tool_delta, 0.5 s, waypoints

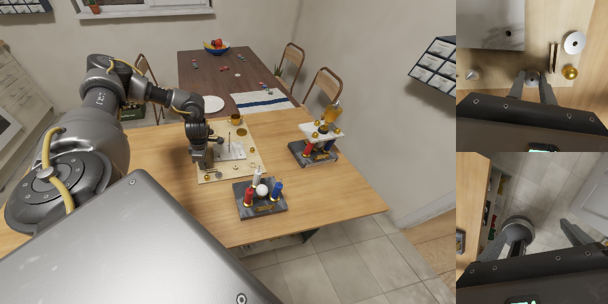R 578 372 53, 0 100 0, 76 0 -65, 110. L -113 613 482, 0 100 0, -6 0 -100, 29. Base. Head 41 48. Camera 637, 0 74 67, 100 0 0

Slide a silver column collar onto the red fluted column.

R500500500 L530527426500500500493 B500500500
